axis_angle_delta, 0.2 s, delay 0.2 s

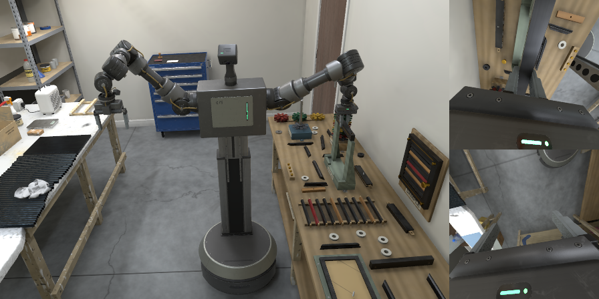R 378 -537 1357, 0 0 -100, 0 100 0, 110. L -9 643 1119, 0 0 -100, -1 -100 0, 21. Base. Camera 1765 -27 2001, -87 -1 -49, 1 100 -5

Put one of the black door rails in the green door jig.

left position: -0.1 0.1 2.6; rotation: 0.90 0.37 0.23 0.1; gripper: 0.0
base: 0.0 0.0 0.0
